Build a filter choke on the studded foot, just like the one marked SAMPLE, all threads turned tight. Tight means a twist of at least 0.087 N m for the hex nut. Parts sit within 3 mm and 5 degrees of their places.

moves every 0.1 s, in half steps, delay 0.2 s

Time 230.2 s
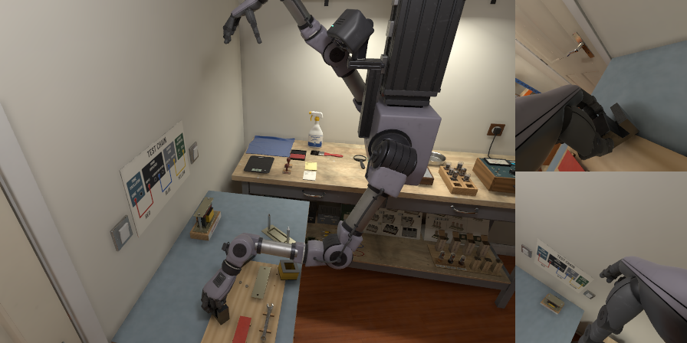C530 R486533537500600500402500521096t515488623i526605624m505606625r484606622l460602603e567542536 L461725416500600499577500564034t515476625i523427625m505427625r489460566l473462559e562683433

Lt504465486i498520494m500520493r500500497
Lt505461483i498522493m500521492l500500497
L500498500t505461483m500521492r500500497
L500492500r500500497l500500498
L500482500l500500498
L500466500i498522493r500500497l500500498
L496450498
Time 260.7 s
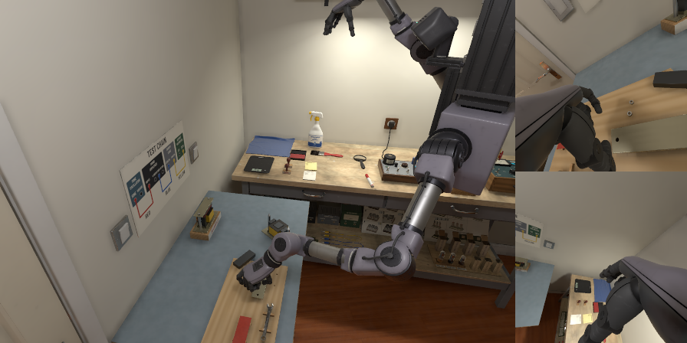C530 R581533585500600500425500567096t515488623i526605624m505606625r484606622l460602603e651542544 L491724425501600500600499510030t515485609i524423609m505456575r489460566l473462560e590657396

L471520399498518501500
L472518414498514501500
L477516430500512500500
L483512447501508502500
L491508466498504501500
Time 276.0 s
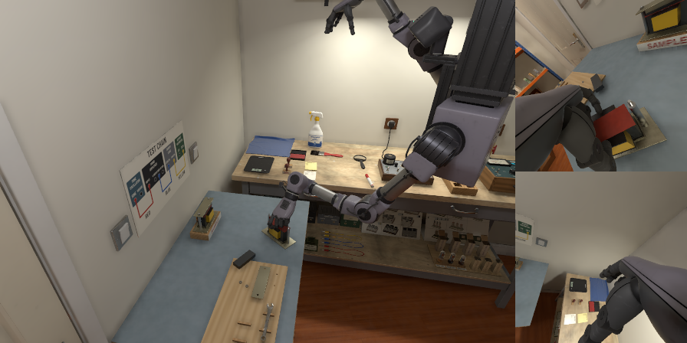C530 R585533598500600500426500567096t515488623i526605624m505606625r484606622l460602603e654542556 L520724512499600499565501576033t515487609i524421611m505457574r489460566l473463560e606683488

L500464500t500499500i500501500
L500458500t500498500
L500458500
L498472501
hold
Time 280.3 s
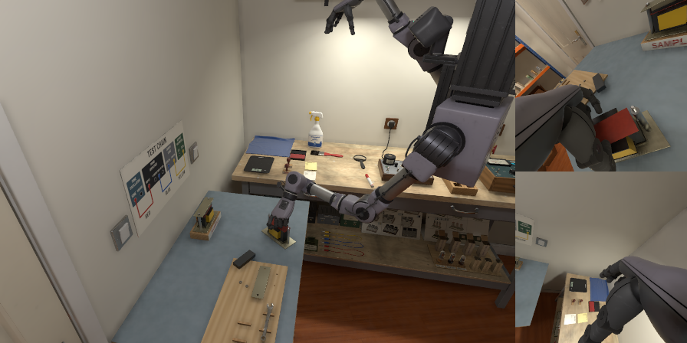C530 R585533598500600500426500567096t515488623i526605624m505606625r484606622l460602603e654542556 L519723512500600500563500578030t515485608i524423610m505456574r489460566l473462559e604682488

hold
hold
L499502498
hold
L500502500
L500502500
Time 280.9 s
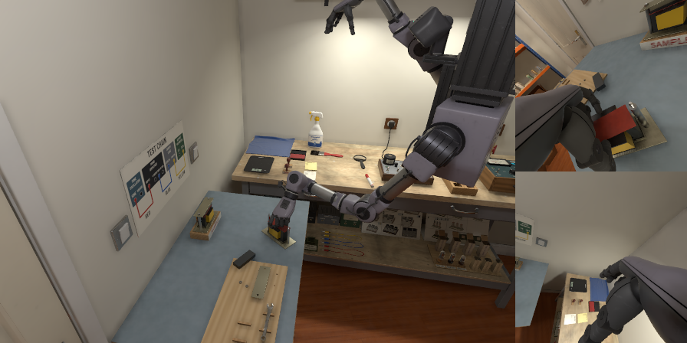C530 R585533598500600500426500567096t515488623i526605624m505606625r484606622l460602603e654542556 L520723512500600500563500578030t515485608i524423610m505456574r489460566l473462559e605682489

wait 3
Lt500498500i500502500
Lt500495500i500505500
hold
Lt500495500i500505500
Lt500496500i500505500
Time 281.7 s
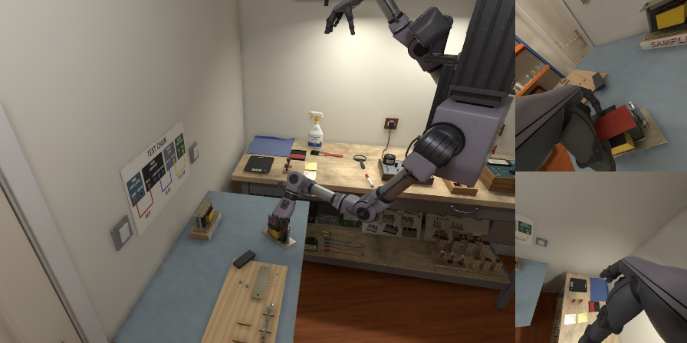C530 R585533598500600500426500567096t515488623i526605624m505606625r484606622l460602603e654542556 L520724512500600500563500578026t516482608i523426610m505456574r489460566l473462559e605682488

Li500505500
Lt500497500i500505500
Lt500500499i500502499
Lt501497499i500504498m500500497r500500497l500500497
hold
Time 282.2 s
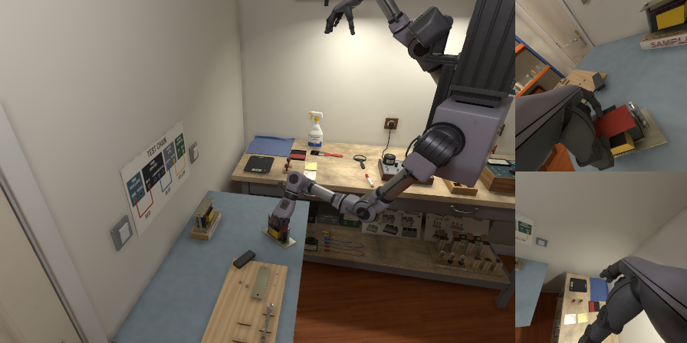C530 R585533598500600500426500567096t515488623i526605624m505606625r484606622l460602603e654542556 L520723512500600500563500578020t515479609i523431610m505456574r489460566l473462559e605682489

Lt501495499i500505498m500500497r500500497
Lm500500497r500500497l500500498
Lt500496499i500504499m500500497l500500498
Lt500498500i500502500m500500497r500500497l500500498
Lt500498500i500502500m500500497r500499497l500500498
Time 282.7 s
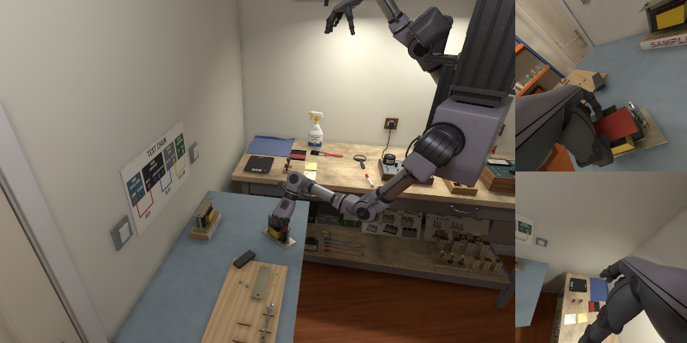C530 R585533598500600500426500567096t515488623i526605624m505606625r484606622l460602603e654542556 L520724512500600500563500578014t516475607i522436608m505456569r489460561l473462556e605682488

Lt500498500i500502500m500500497l500499498
L500496500t500497500i500503500m500500497
L500490500i500503500m500499498r500499499l500499499
L500484500500498500500t500497500i500503500r500499499l500499499
L500482500t500497500i500503500r500499499
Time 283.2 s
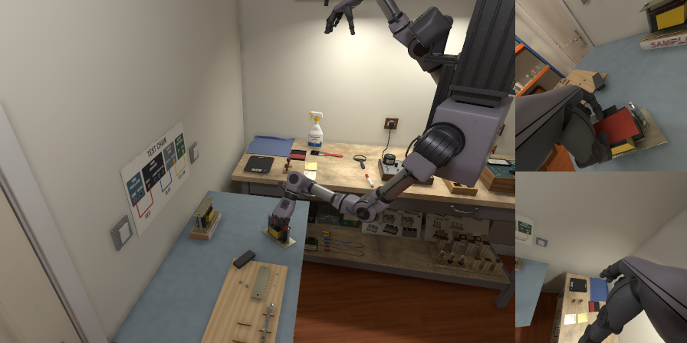C530 R585533598500600500426500567096t515488623i526605624m505606625r484606622l460602603e654542556 L520723512500600500563500578009t516471607i522439608m505456565r488459558l473461553e605682489

L500482500500502500500t499500501i500500501m500501510r500502508l500502507
Lt500497501i500503501
L500498500t500496501i500504501
L500500500t500495500
Lt500495500i500505500
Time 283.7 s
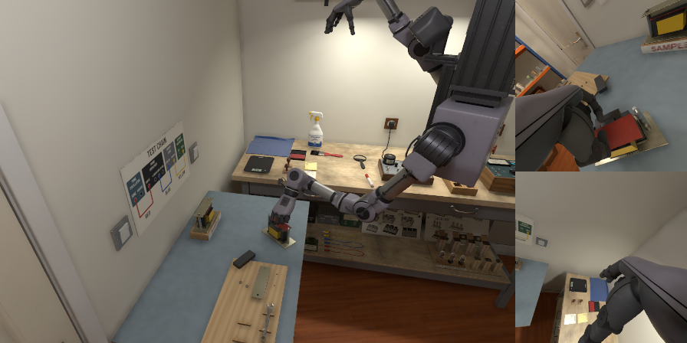C530 R585533598500600500426500567096t515488623i526605624m505606625r484606622l460602603e654542556 L520720512500600500563500578003t516468609i522443609m505457574r489460565l473463559e605682489

Li500505500
Lt499500500i500502500
L500498500t500504500i501492500
L500492500t500508500i501487500
L500486500t500510500i501486500
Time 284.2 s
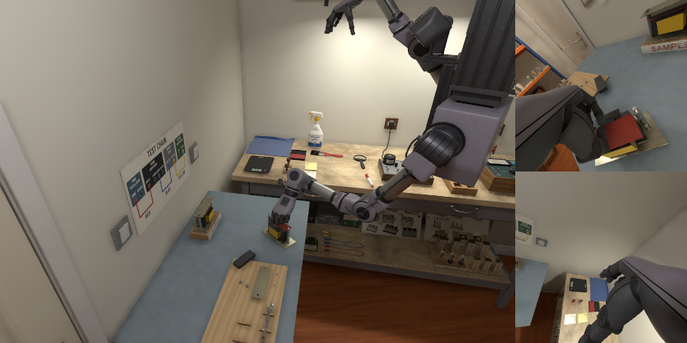C530 R585533598500600500426500567096t515488623i526605624m505606625r484606622l460602603e654542556 L520719512500600500563500578000t515465609i521446609m505456574r489460566l473463560e604682489

L500484500t500511500i501488500
L500482500t500511501i501489500
L500482500t500511500i501490500
L500486500
hold
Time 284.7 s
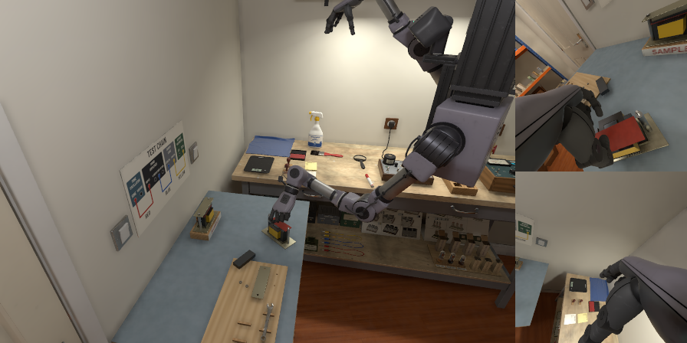C530 R585533598500600500426500567096t515488623i526605624m505606625r484606622l460602603e654542556 L520715512500600500563500578024t516480609i523426610m505456574r489460566l473463560e604682489

hold
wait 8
L507506508500504500500
L514512515500506500500
L513512511
L505504504
